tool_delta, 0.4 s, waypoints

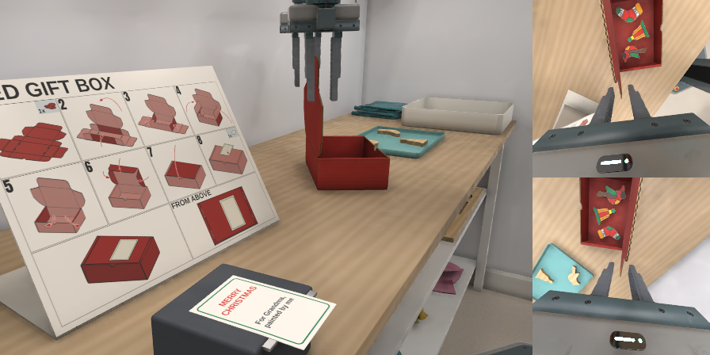R 101 108 1200, 2 100 0, -100 2 -3, 34. L 110 109 926, 3 100 0, 100 -3 4, 33. Base. Camera 315, 0 29 96, 100 0 0

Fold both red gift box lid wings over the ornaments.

R500500527500500500500 L500500527501500499500 B500500500
